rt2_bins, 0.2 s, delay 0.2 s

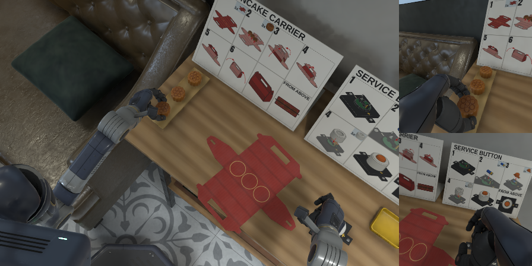R 591 -219 148, 2 42 -91, 100 -5 0, 14, tips 18 26 106, 17 68 107, 6 44 74, -10 40 66, -21 39 59. L 522 304 59, 44 -30 -85, -62 -78 -4, 41, tips 15 -18 124, 24 -74 125, 7 -75 125, -9 -40 58, -21 -41 52. Base. Camera 202 -188 1291, 26 26 -93, 73 -69 1

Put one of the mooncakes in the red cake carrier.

0 128 128 128 128 128 128 218 128 128 128 128 128 128 128 128 128 128 128 128 128 128 128 133 92 129 128 128 120 184 128 128 128 128 128 128 128 128 128 128 127 127 128 128 128 128 128 128
